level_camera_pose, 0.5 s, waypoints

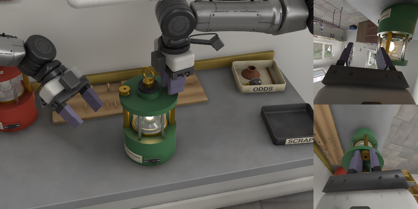R 34 587 757, 0 100 0, 44 0 -90, 22. L -164 634 710, 66 60 -46, 57 0 82, 60. Base. Camera 786, 0 65 76, 100 0 0
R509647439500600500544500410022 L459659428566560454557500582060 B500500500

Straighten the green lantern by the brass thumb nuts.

R509647439500600500543500410013 L459659428566560455557500582060
